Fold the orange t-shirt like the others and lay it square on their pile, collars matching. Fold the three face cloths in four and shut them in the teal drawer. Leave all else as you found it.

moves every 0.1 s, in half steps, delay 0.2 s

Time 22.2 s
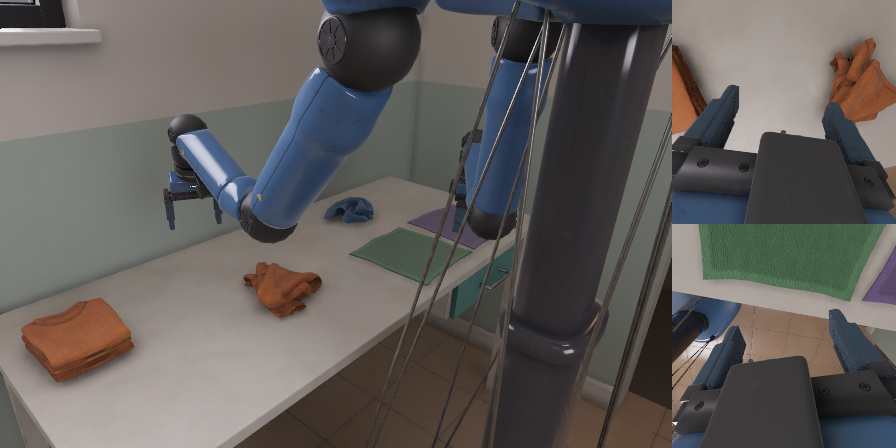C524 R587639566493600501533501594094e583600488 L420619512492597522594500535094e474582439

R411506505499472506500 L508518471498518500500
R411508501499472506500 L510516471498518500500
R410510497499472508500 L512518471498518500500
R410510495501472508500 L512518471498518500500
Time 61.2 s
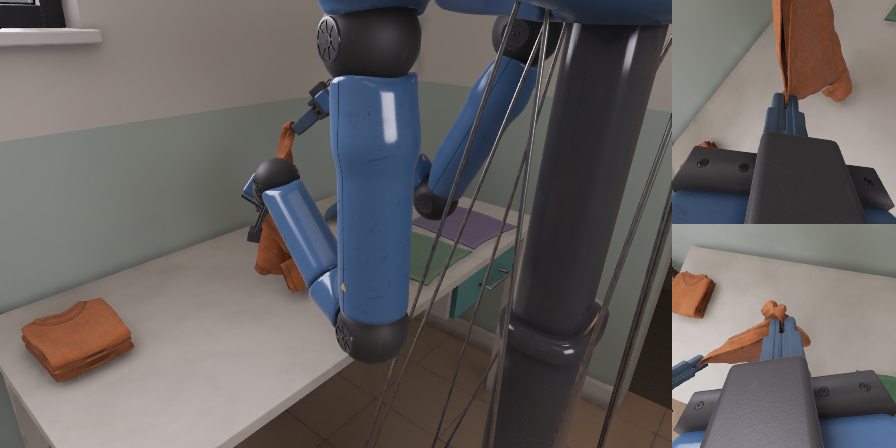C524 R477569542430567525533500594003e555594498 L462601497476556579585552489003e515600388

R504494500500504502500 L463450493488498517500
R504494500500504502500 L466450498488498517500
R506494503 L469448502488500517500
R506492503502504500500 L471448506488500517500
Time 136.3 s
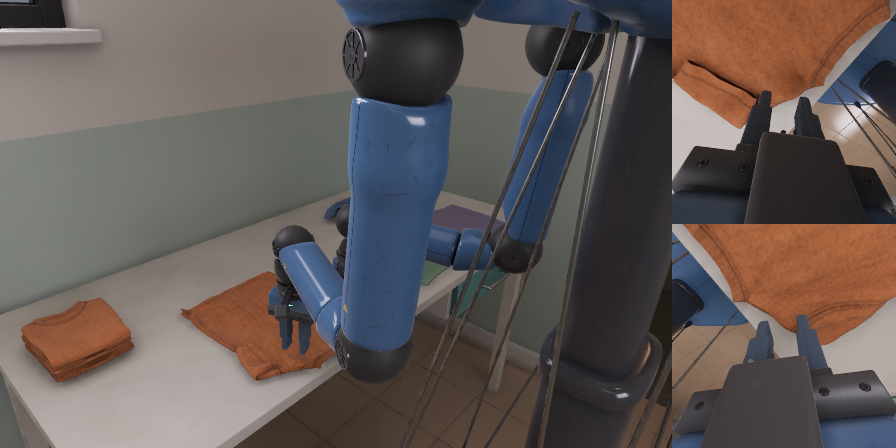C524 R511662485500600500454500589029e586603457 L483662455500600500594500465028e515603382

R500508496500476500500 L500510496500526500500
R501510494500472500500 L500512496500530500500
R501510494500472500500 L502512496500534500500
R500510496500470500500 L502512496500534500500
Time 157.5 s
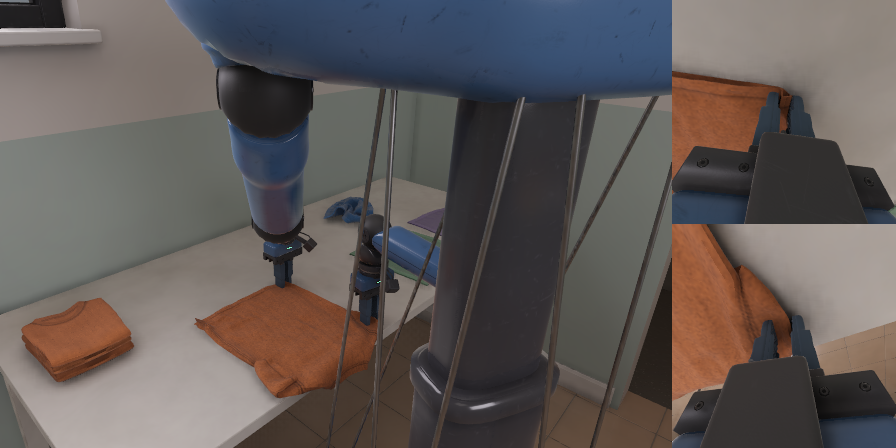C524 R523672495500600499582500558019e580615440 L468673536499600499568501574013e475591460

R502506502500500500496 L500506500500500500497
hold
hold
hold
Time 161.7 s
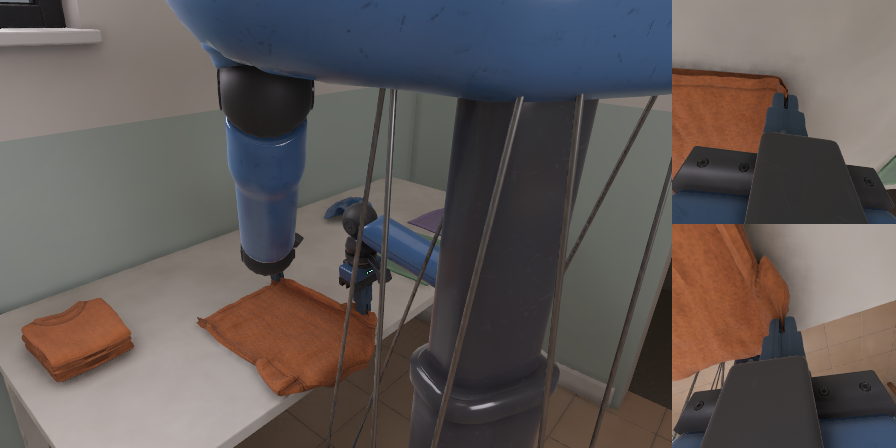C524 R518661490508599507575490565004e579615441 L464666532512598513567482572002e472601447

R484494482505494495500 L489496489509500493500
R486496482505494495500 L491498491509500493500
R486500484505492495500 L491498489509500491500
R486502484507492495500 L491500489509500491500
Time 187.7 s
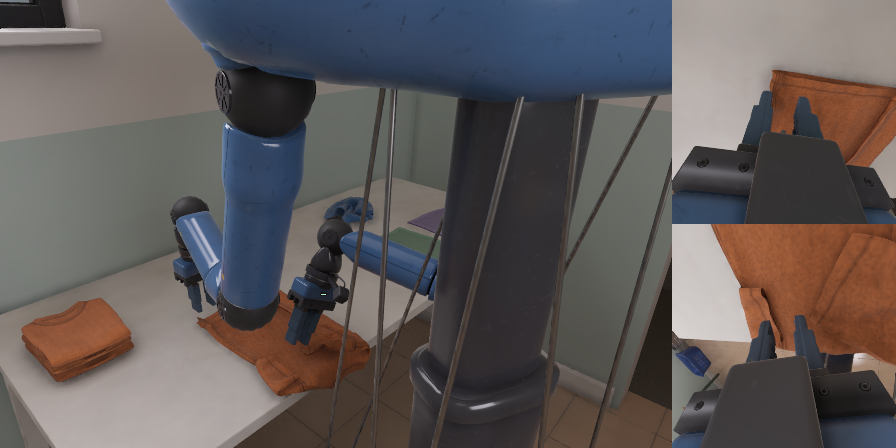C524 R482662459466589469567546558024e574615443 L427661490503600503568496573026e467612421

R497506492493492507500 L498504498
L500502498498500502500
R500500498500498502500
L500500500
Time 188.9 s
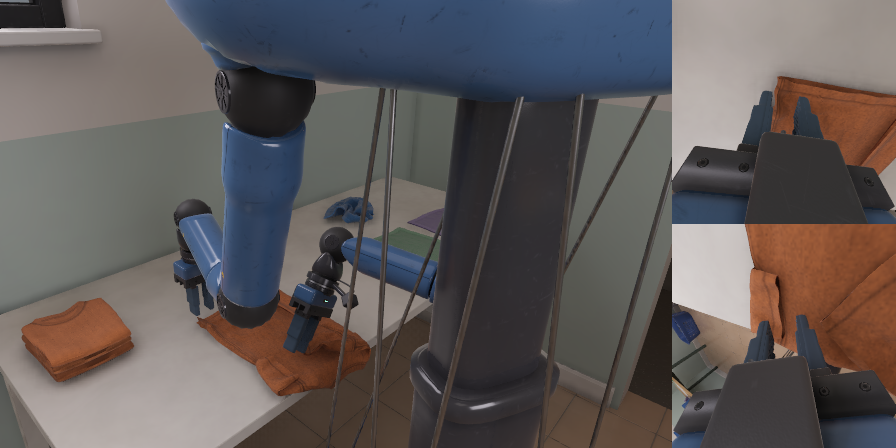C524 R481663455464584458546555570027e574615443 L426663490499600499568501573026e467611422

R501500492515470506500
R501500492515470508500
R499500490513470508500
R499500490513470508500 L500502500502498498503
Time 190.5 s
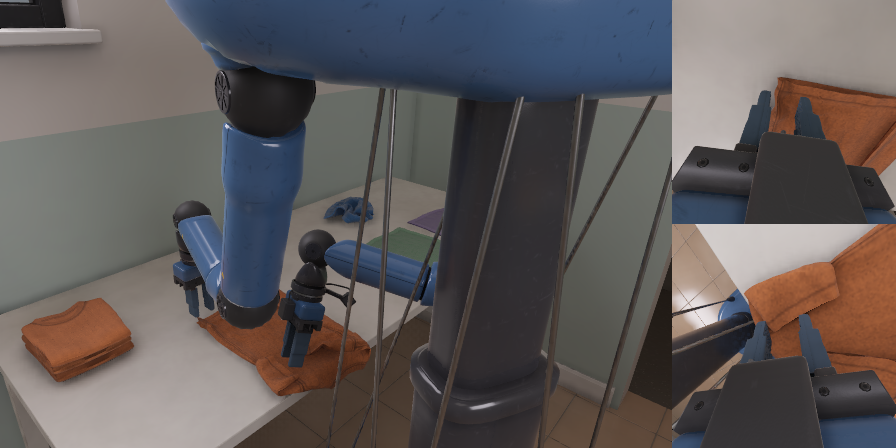C524 R481664447479594472455516588033e570615443 L425664490500600500568500573029e467612422

R498506486511470509500 L502508500
R498510486511470509500 L500510500
R498514488507476507500 L500512500
R499518492505482505500 L500514500
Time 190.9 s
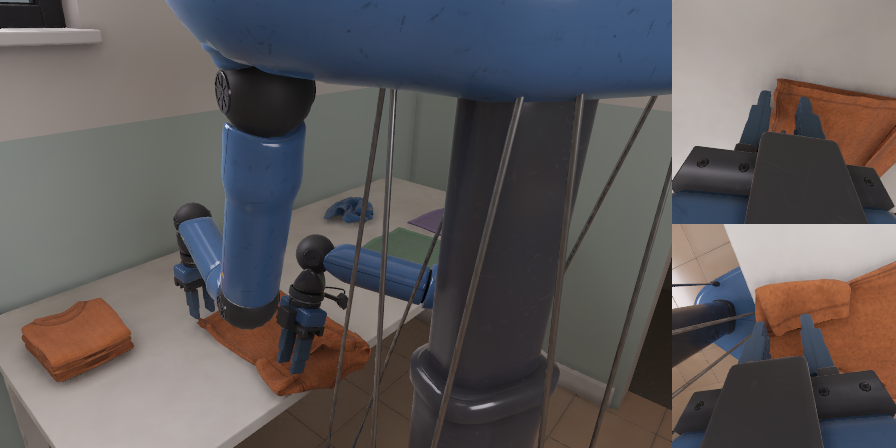C524 R480665444479595476435505576036e570615442 L426665490500600500568500574029e467612422

R499520496504490502500 L500516500
R498518498 L500514498
R498512500 L500508498
hold
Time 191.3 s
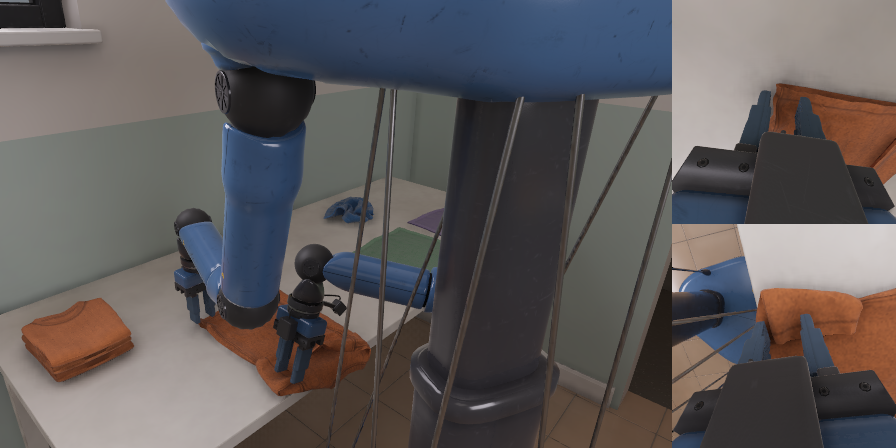C524 R480669442479595477427500568036e571615442 L426669490500600500568500573029e467612422

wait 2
R502498500500500500495
hold
R500500500
hold
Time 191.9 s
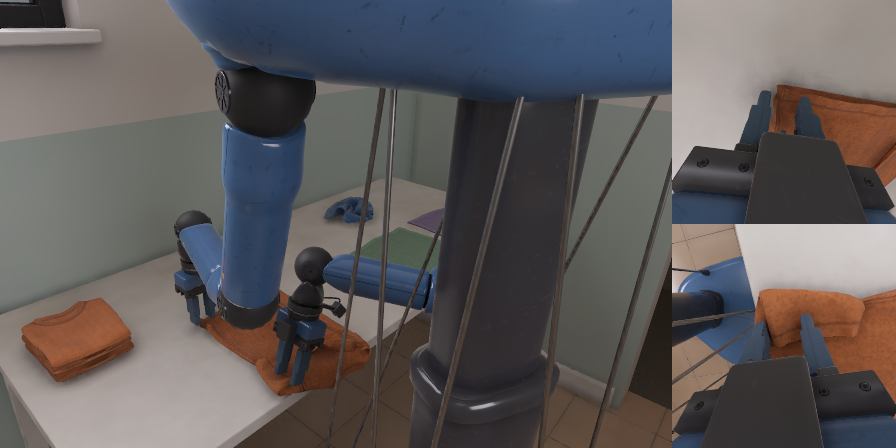C524 R480670442479595477427500568036e571615442 L426669490500600500568500573029e467612421

hold
hold
R500500498500500500496
hold
hold
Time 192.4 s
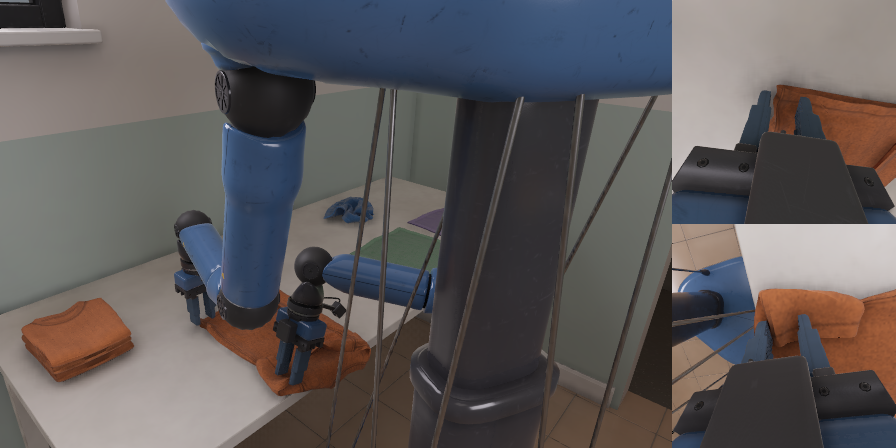C524 R480670442479595477427500568027e571615442 L426669490500600500568500573029e467612421

hold
R500500500500500500496
hold
hold
hold
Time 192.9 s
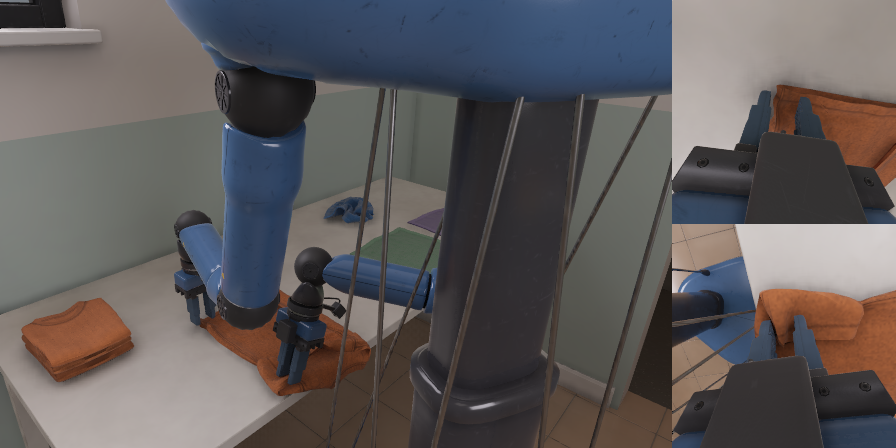C524 R480670442479595477427500568023e571615442 L426669490500600500568500573029e467612421

R500498500500500500496
hold
hold
hold
R502500500500500500496
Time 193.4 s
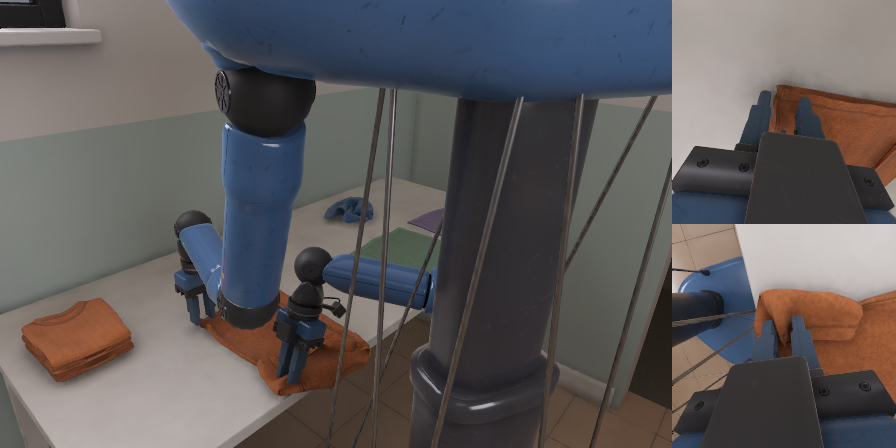C524 R480670442479595477427500568019e571615442 L426669490500600500568500573029e467612421

hold
R500500500
hold
R500500500500500500496
hold
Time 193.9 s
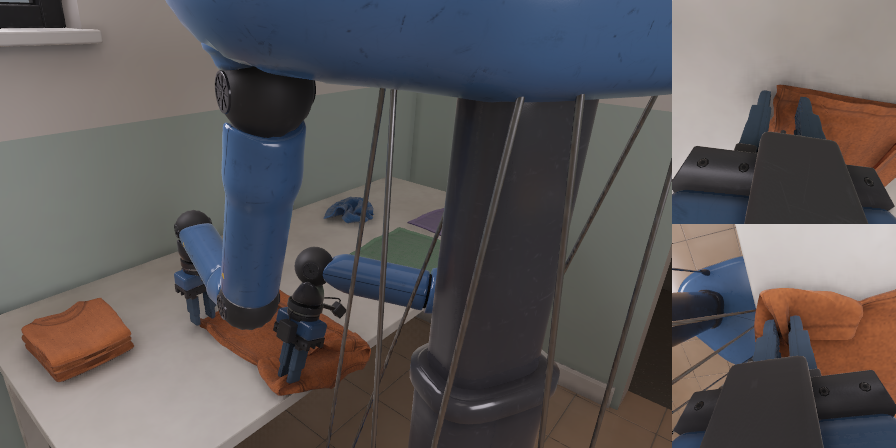C524 R480670442479595477427500568015e571615442 L426669490500600500568500573029e467612421

hold
hold
R500500500500500500497
hold
hold
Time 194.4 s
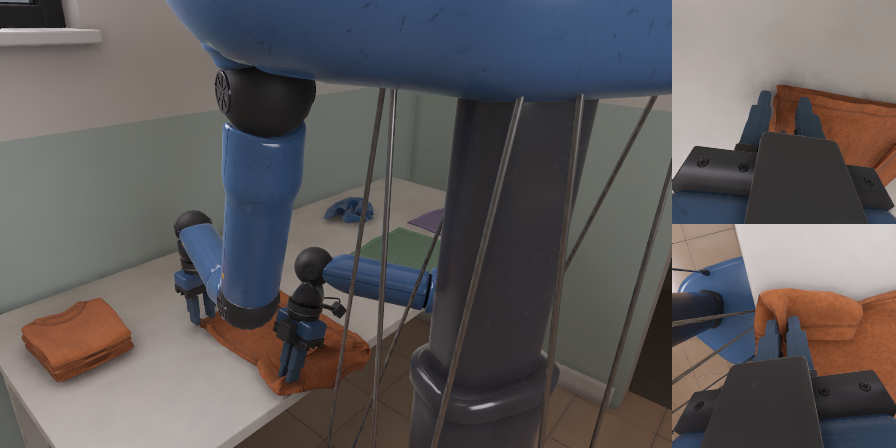C524 R480670442479595477427500568011e571615442 L426669490500600500568500573029e467612421

hold
R500498500500500500497
hold
R500500500500500500504
hold
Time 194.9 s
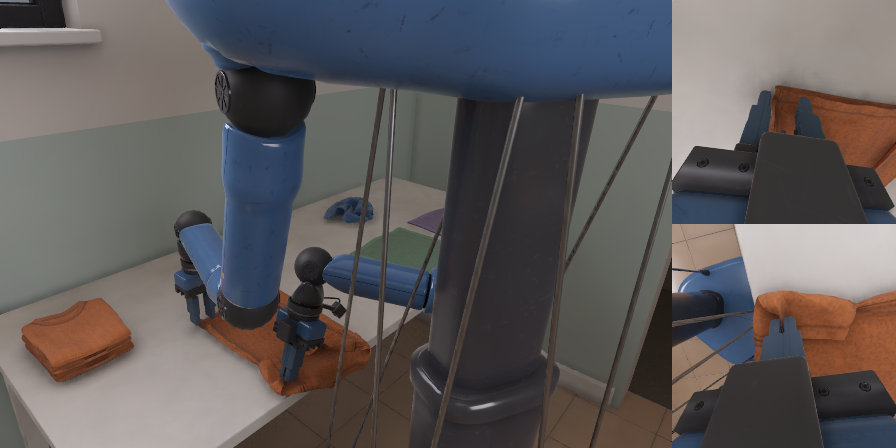C524 R480670442479595477427500568003e571615442 L426669490500600500568500573029e467612421

R500500498500500500495
hold
hold
hold
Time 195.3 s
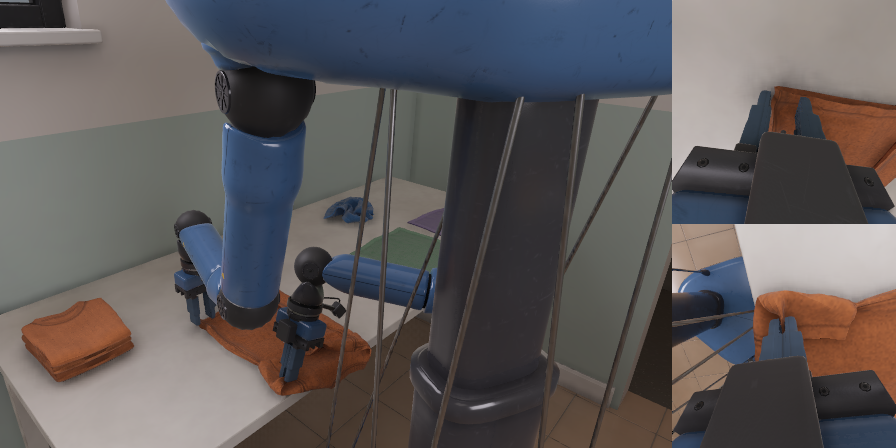C524 R480670442479595477427500568004e570615442 L426669490500600500568500573029e467612421

hold
hold
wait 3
L500502500
L500504500
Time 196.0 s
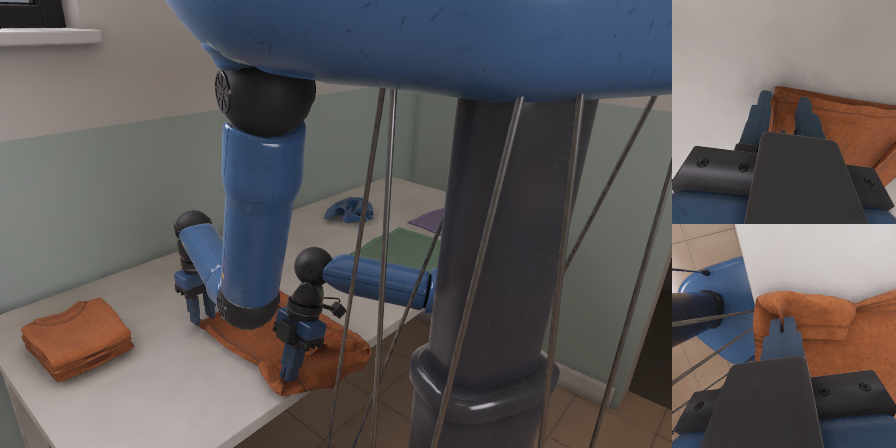C524 R480670442479595477427500568003e571615442 L426669490500600500568500573029e467612421

L500506500
L500506500
L500504500
L500504500500500500497
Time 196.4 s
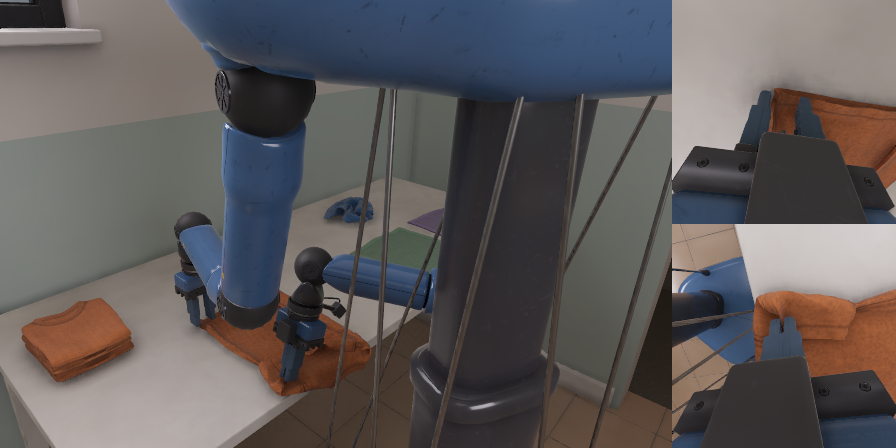C524 R480670442479595477427500568003e571615442 L426671490500600500568500573029e467612421

L500506500
hold
L500502500
L500500498500500500496
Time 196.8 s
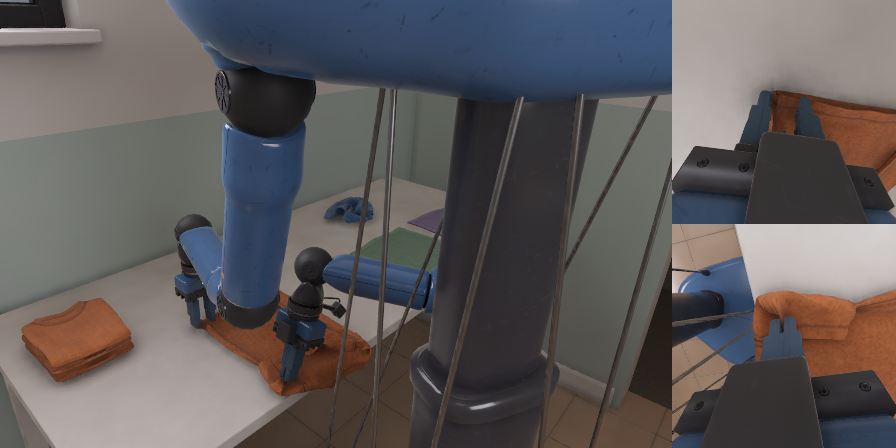C524 R480670442479595477427500568003e571615442 L426672490500600500568500573029e467612422

L500500498
L500502500500500500495
hold
L500502500
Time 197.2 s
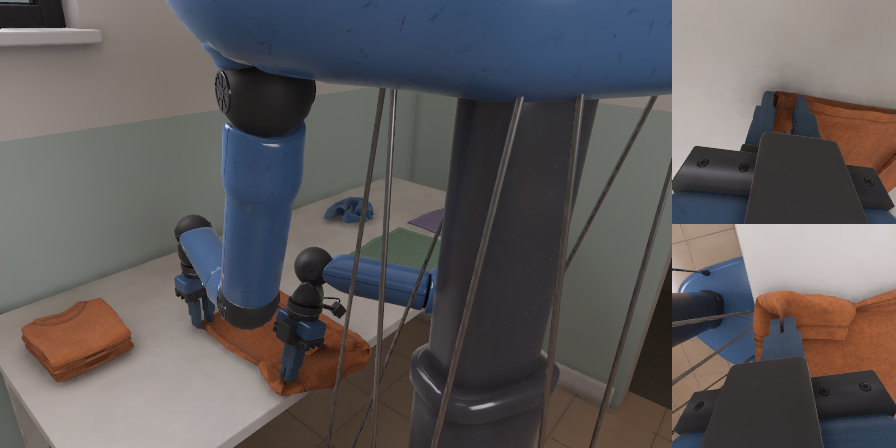C524 R480670442479595477427500568003e571615442 L425672490500600500568500573018e467612421

hold
L500502500500500500497
L500504500
hold
hold
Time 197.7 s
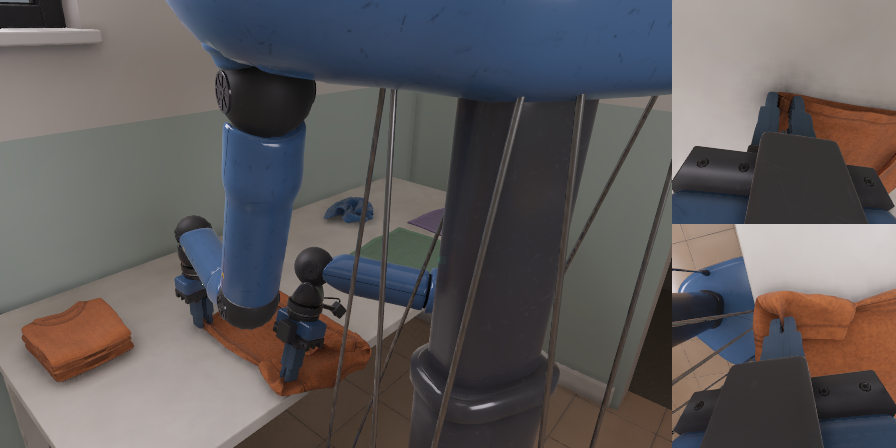C524 R480670442479595477427500568003e571615442 L425673490500600500568500573015e467612422

L500504500500500500496
hold
L500504498500500500497
hold
L500504498500500500497
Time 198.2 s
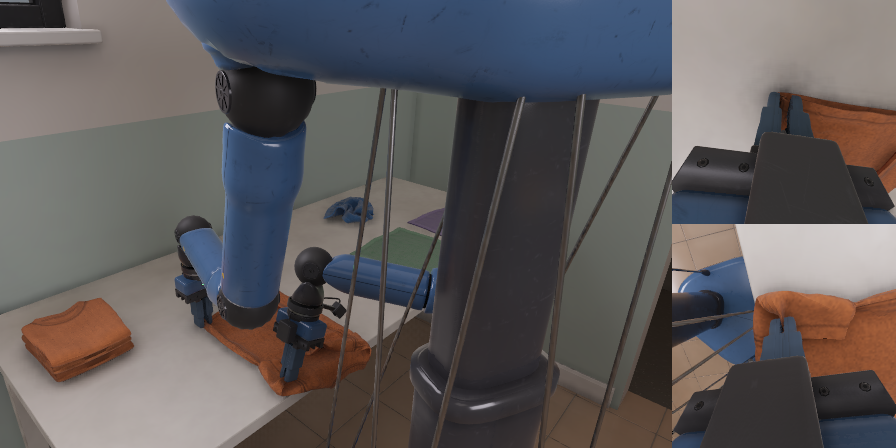C524 R480670442479595477427500568003e571615442 L426673490500600500568500573011e467612422

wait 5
L500506498
hold
L500504498
hold
hold
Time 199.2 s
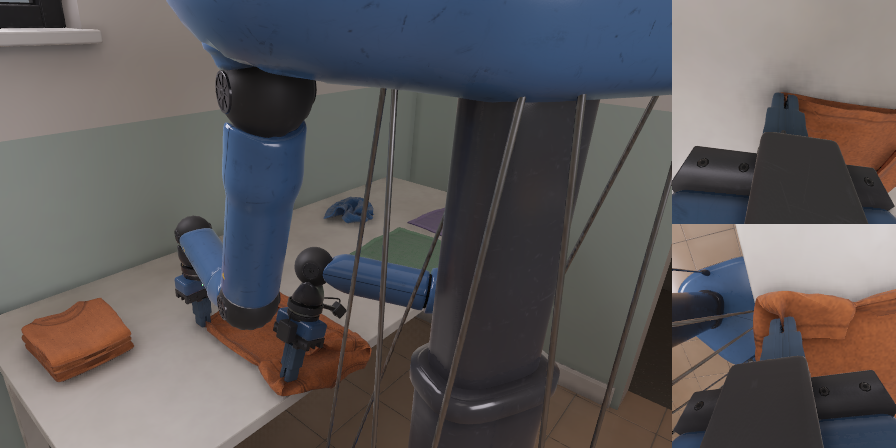C524 R480670442479595477427500568003e571615442 L425673490500600501568499573003e467612421

hold
hold
hold
hold
L500506498
hold
L500504498
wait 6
L500506498
hold
L500504498
hold
hold
hold
hold
hold
L500506498
hold
L500504498
hold
hold
hold
hold
L500506498
hold
L500504498
hold
hold
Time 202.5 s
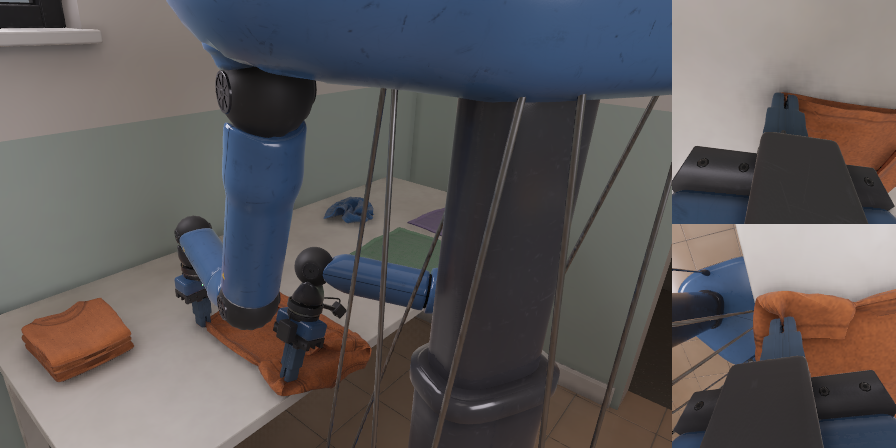C524 R480670442479595477427500568003e571615442 L425673490500600501568499573003e467612421

hold
hold
hold
L500506498
hold
L500504498
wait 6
R502492502 L502502498498498500500
R503482504500498502500 L502500500
R505478509498498504500 L502496502496500500500
R508476513496496503500 L504492502496500501500
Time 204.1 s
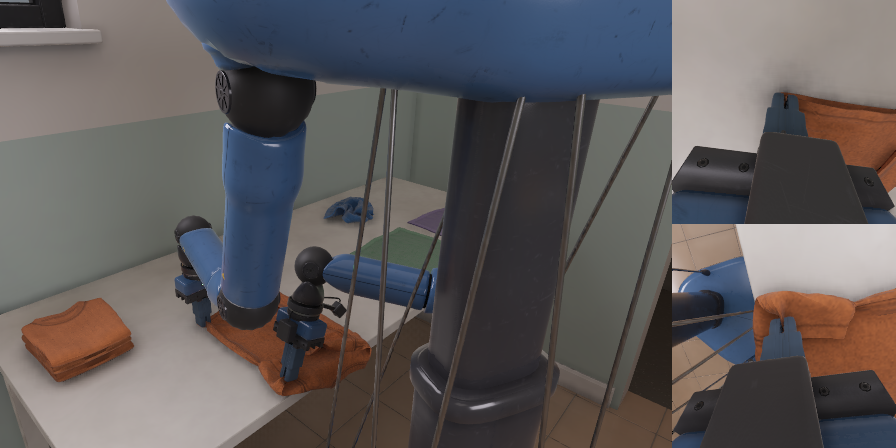C524 R480670442479595477427500568003e571615442 L426672490500600501568500574003e467612421

R512474518496494503500 L504488502496500503500
R513476522496492503500 L504488502496500503500
R515480524496492503500 L503488504496500503500
R515484524496490503500 L503490504495500505500
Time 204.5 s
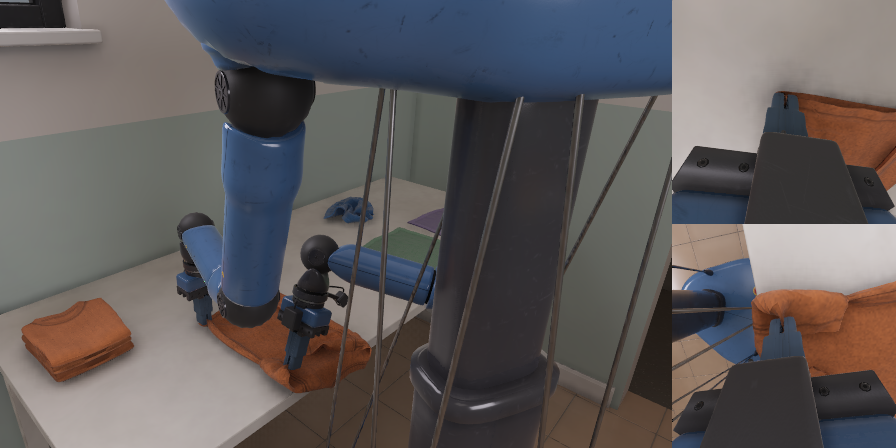C524 R482664445477594474425500566003e573615442 L426671490499600498567503574003e467611423

R515486524496490503500 L503490504495500505500
R515488524496490503500 L505490507493500505500
R515488526494490503500 L505488507493500505500
R515490526496492503500 L507490507495500505500
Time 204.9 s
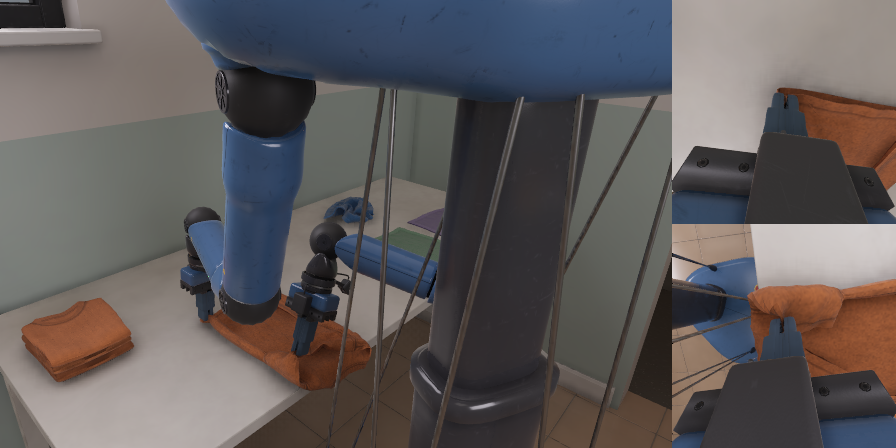C524 R485660451476592469420500560003e574615442 L427669491495600494567508574003e467611424

R511494522498494502500 L507494507496500503500
R508496513498494502500 L503496504496500501500
R503498506 L502498502498500502500
hold
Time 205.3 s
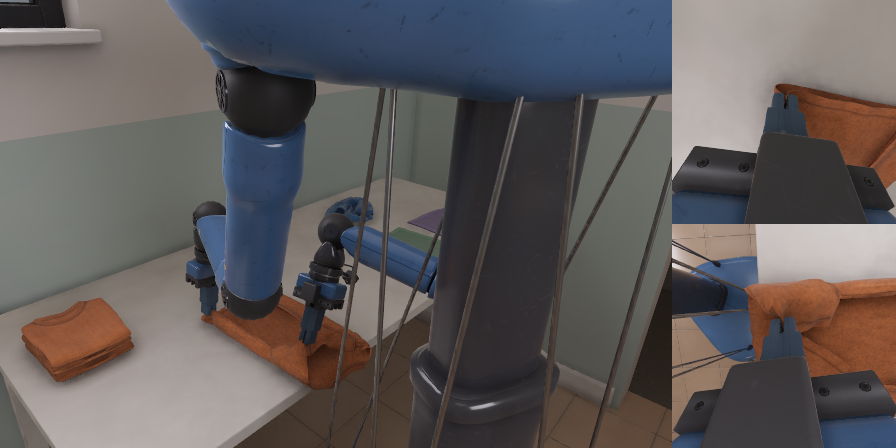C524 R488658456476590464417500555003e574615443 L428667493491599490567513573003e467610427

hold
L500498498
hold
hold
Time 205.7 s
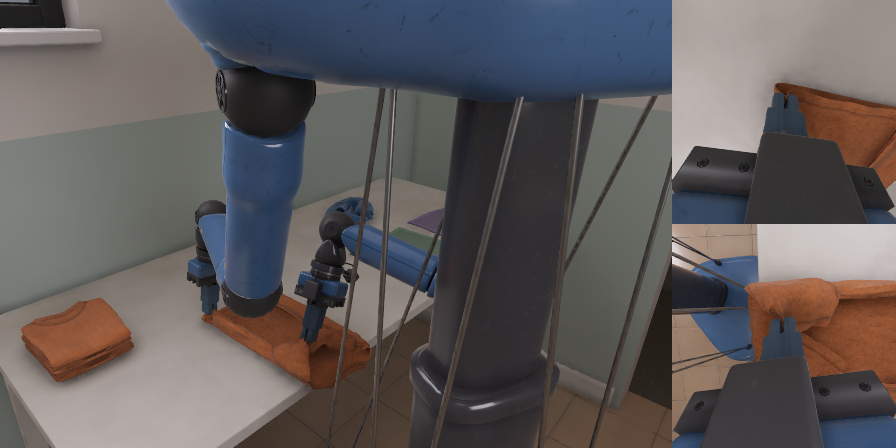C524 R489658457476590463416500554003e574615443 L429667493491599489567515573003e467610427

R503498506498498500500 L502496502498500502500
R508494513496494501500 L505492507495500505500
R512494520496492503500 L509492509491500509500
R515494524494490503500 L511492511489500511500
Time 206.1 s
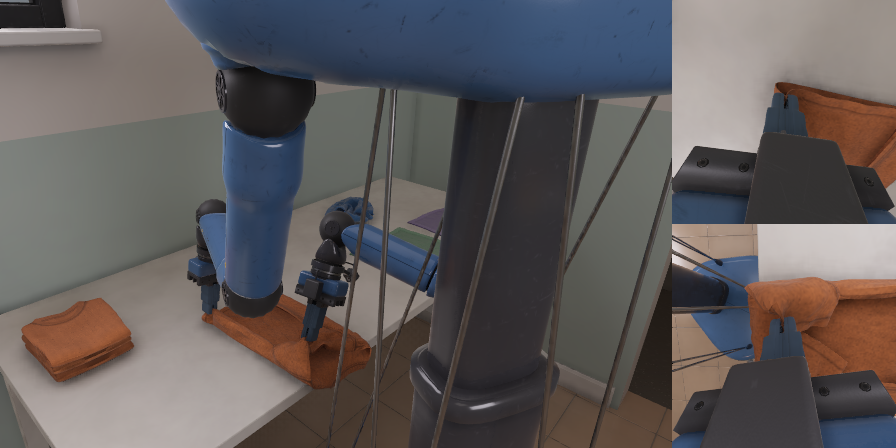C524 R489658458477590462415500553003e573615443 L429666494490599488567516573003e467610427

R517496526494490503500 L512492514488500513500
R515496526496490503500 L512492514486500512500
R515500524496488501500 L514496514486500512500
R515502524494488501500 L514500516486500512500
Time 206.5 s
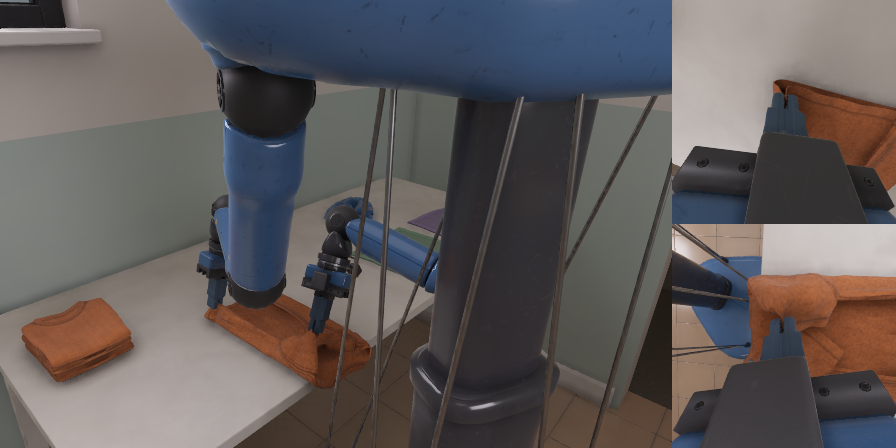C524 R493657463477587457412500547003e573615445 L431664496481596479565528571003e468609432

R517504526494488501500 L514502516486500512500
R515506526496488501500 L514504516486500512500
R513510522496488501500 L514506516486500512500
R512514520496490501500 L514508516487500510500
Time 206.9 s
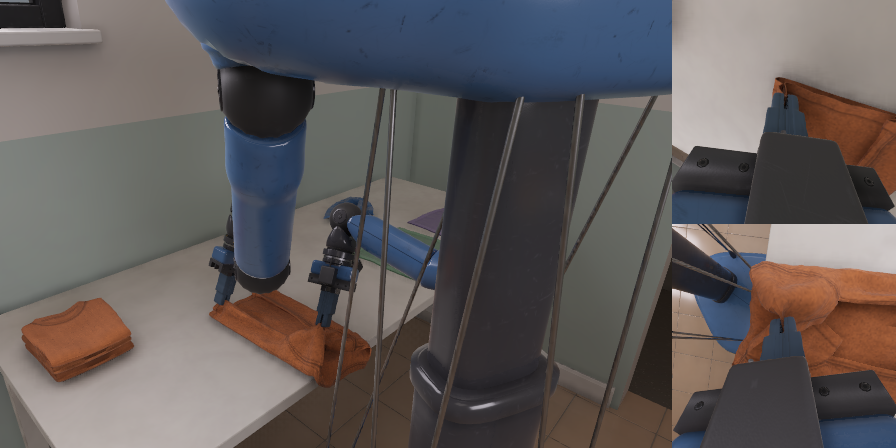C524 R496657469480585451408501538003e570615447 L435664500472591470561542567003e470606439

R510520517496492501500 L514510516489500511500
R508524515496492501500 L512512514491500511500
R505522511498494502500 L509510509493500507500
R503516506500496500500 L505506505494500503500
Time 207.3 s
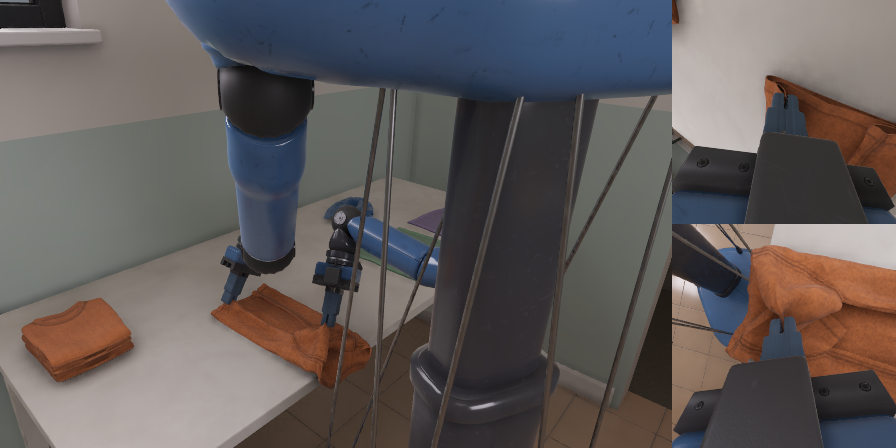C524 R499661473483583446405501532003e568614450 L438667503464585461557553562003e472601448

R502508502500496500500 L504504502
hold
hold
hold
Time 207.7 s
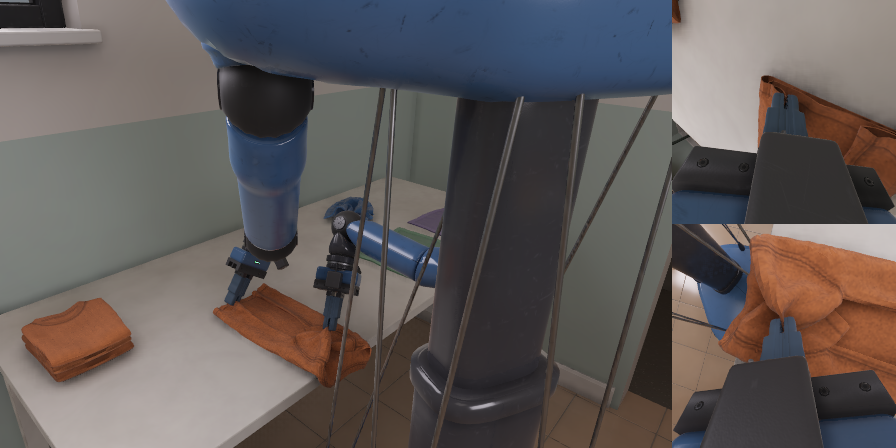C524 R499664475484582445404500528003e567614452 L439668504462582458556557560003e472597453

hold
hold
hold
L500500500500500502500
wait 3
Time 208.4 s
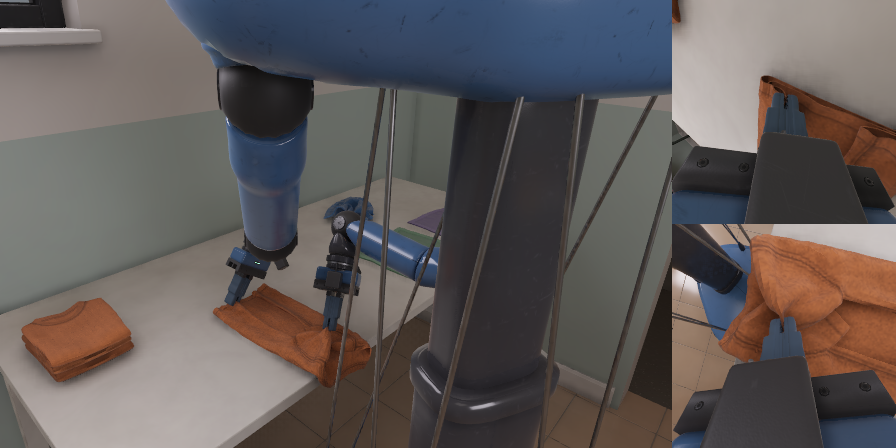C524 R499664474484582445404500528003e567614452 L439668504461582458555557560003e472597453

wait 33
R498492500504504502500 L502498500
R496486500507510507500 L502498502
R496480498509514509500 L504496502500502500500
R494476497513516512500 L505496505
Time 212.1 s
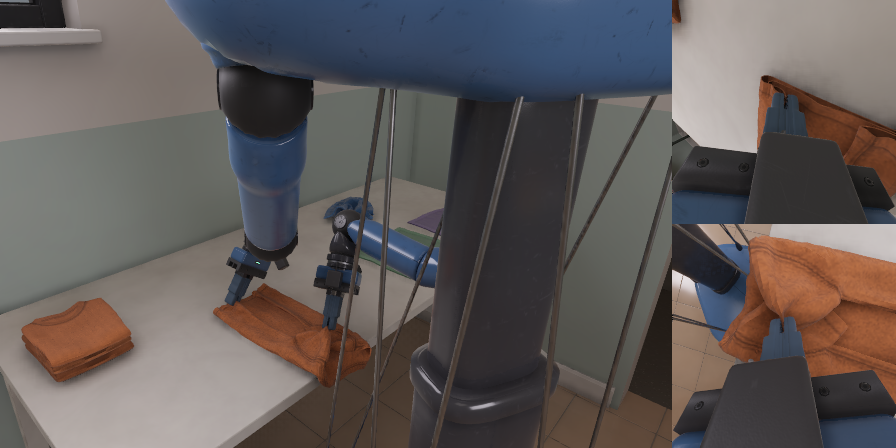C524 R499663474482583447405498531003e568614451 L439668504461582458555557560003e472597453

R493476495514518514500 L505498505
R491476495514518514500 L503498504
R489478495514516514500 L503500504
R489480493514516514500 L505500507
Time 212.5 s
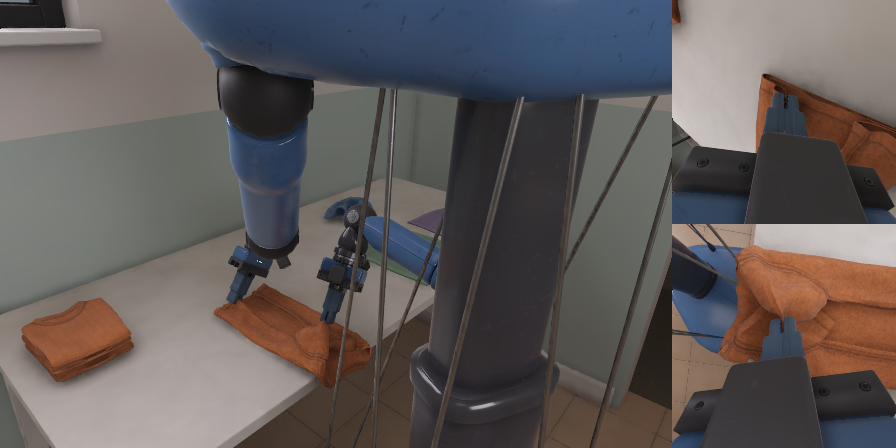C524 R498658474468585459410486542003e574615445 L440668505461582458556557560003e473597454

R489480493514516514500 L505502507
R489480493512516514500 L505502505
R491484493511512511500 L506502503
R493488495509508507500 L504502502
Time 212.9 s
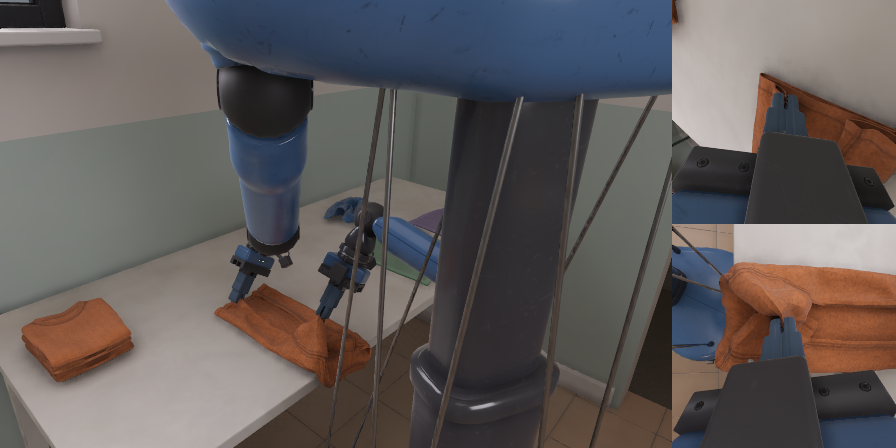C524 R495653472455585473418472550003e582615439 L441668507461582458556557560003e473595456

R496494498503506504500
hold
hold
hold
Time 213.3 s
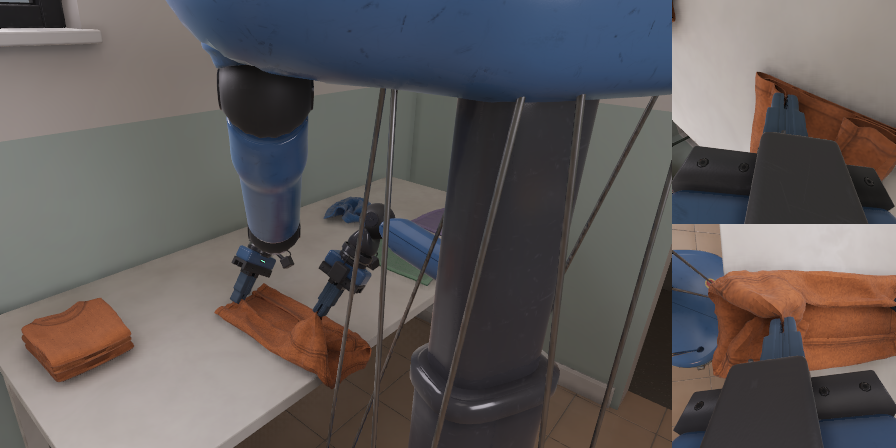C524 R494651471449584480423466554003e586615435 L442668507461582458556557560003e473595457

hold
L500498500
R500500500502500502500
R499504506505500505500
R499508512507500509500
R498512514507500511500
R502516512507498511500
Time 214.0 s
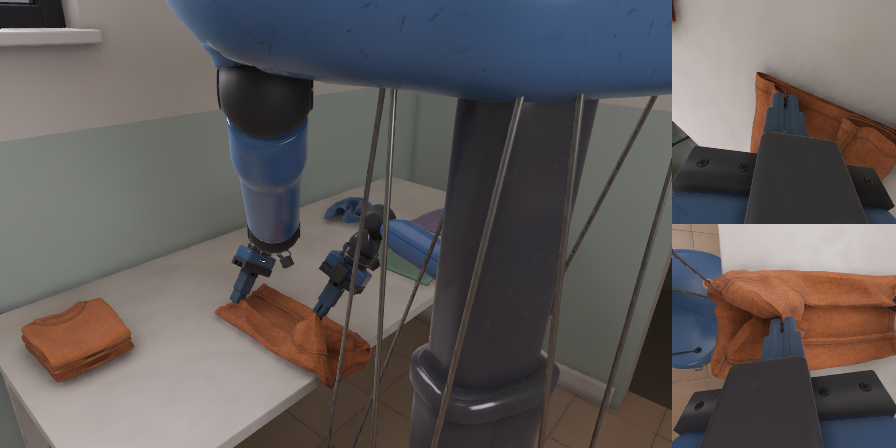C524 R494652472448583482423464553003e587615435 L442668507461582458556557560003e473595456

R507520507505496509500
R510522503503494504500
R512522501502494502500
R514522502500494504500
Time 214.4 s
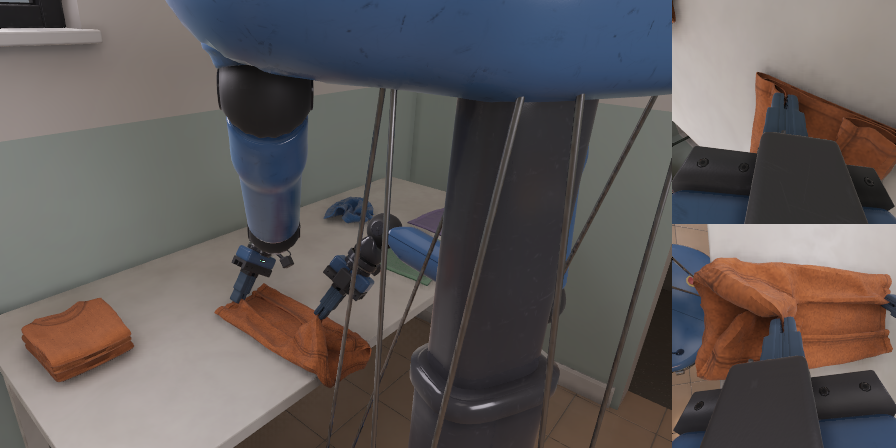C524 R494656474442580484425456550003e589615432 L442668507461582458556557560003e473595457

R516522502500494502500
R516520500500492500500
R516520500498492500500
R516520500498494500500
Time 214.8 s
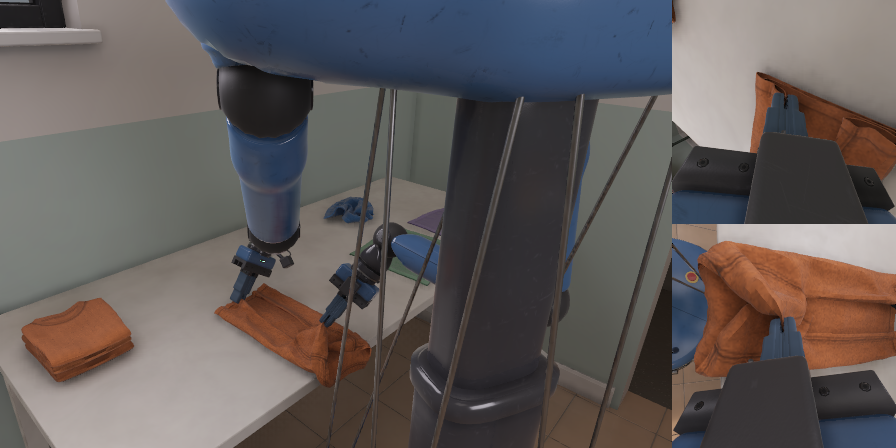C524 R497661475442579482424454546003e590614431 L442668507461582458556557560003e473595457

R512514500500496500500
R510508501500496500500
R504504500
hold
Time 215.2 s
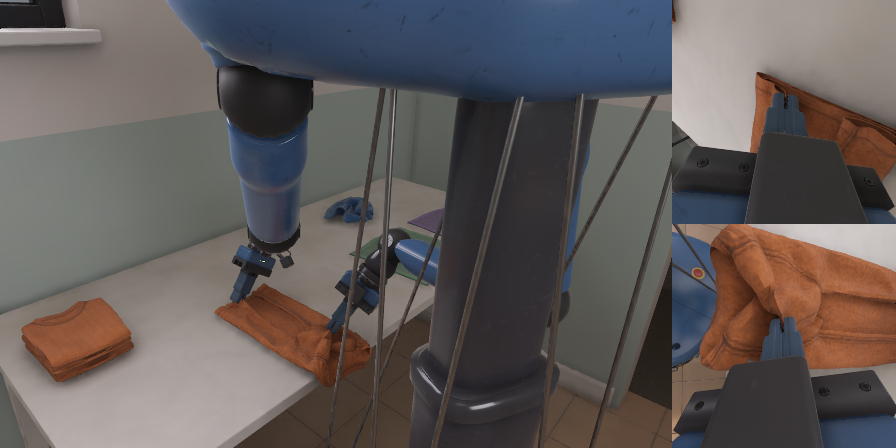C524 R500665475443579478422455543003e589614430 L442668507461582458556557560003e473595457

hold
R504498500
R506500499 L502500500
R510502497500502502500
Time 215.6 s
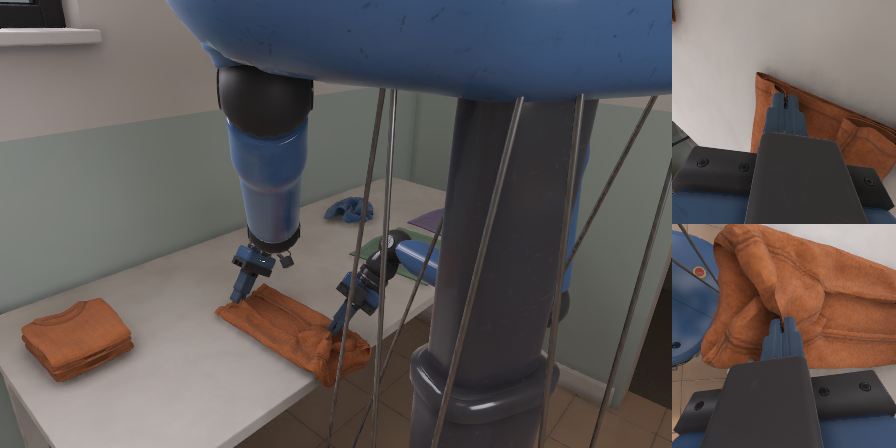C524 R501665475443579477421455542003e589614430 L442668507461582458556557560003e473595457

R512502498
R510500499 L500500500
R506500499
hold
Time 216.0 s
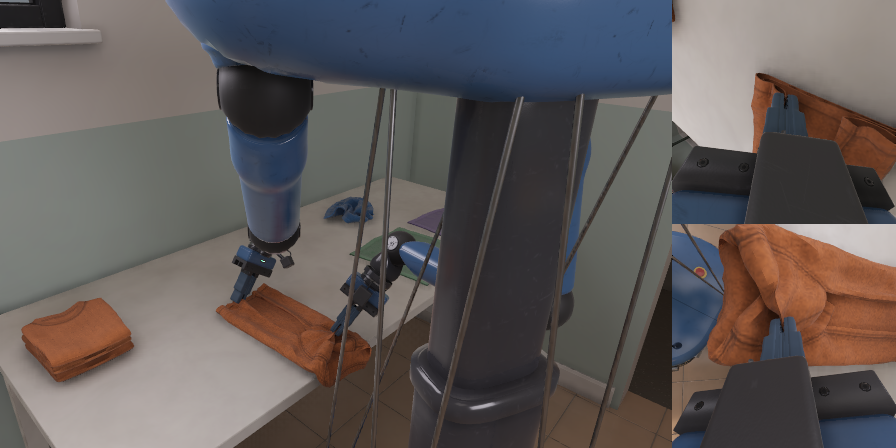C524 R503666475442578478422454543003e590614428 L442668507461582458556557560003e473595457

hold
hold
R500500500500500500515 L500500500500500500515
hold
hold
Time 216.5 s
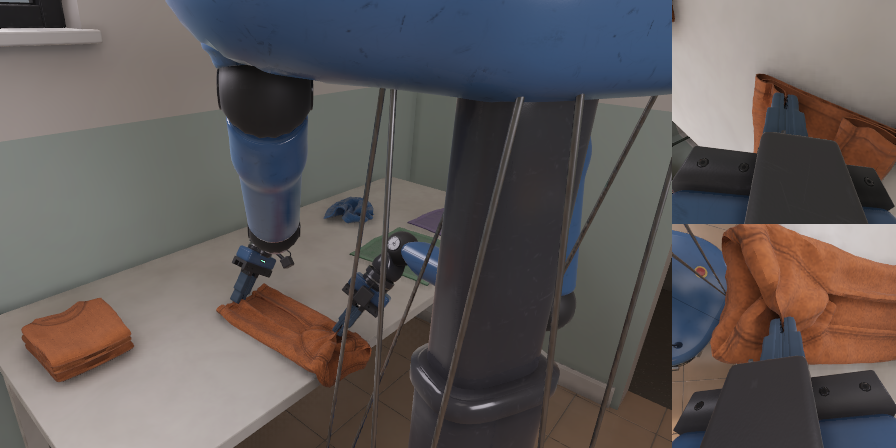C524 R504666475442578478422454543003e591614428 L442668507461582458556557560003e473595457

hold
hold
hold
hold
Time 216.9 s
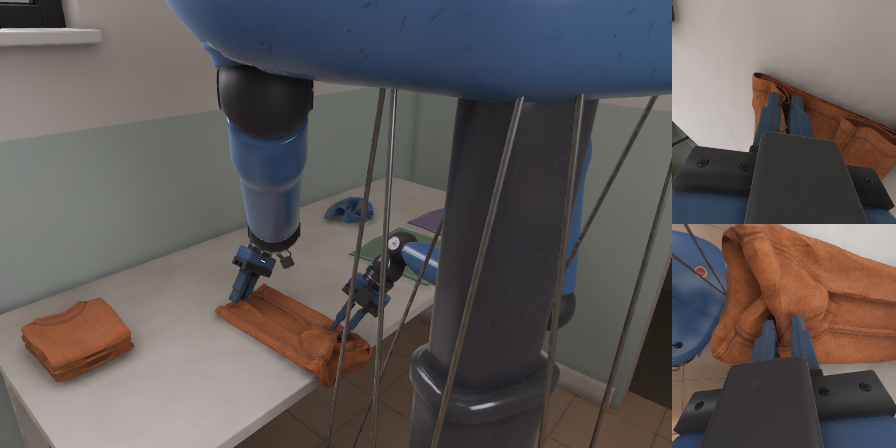C524 R504666475442578478422454543018e591614428 L442669507461582458556557560018e473594457

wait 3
R510498497 L507498507
R521498495 L516496516
R531494492 L523494525
R537488493 L525490529
